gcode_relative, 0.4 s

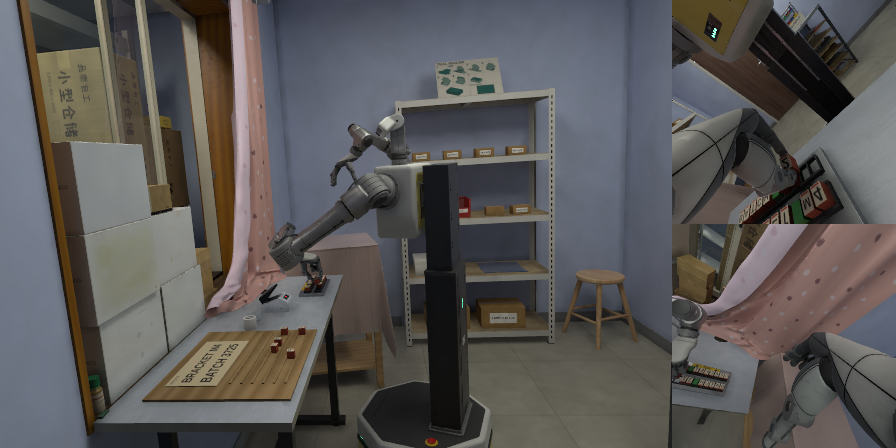R 407 -242 483, 0 0 -100, 100 0 0, 104, tips 9 -10 133, 25 112 135, 7 113 135, -11 113 131. L 462 14 74, -14 -28 -95, 92 31 -23, 8, tips 16 -33 134, 17 -66 135, 7 -48 68, -12 -47 60. Base. Camera -474 1725 598, 43 -89 -14, -90 -42 -7

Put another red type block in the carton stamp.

T2 G91 G1 X-1.5 Y-0.3 Z-12.6 A0.0 B0.0 C-1.0 S0.0
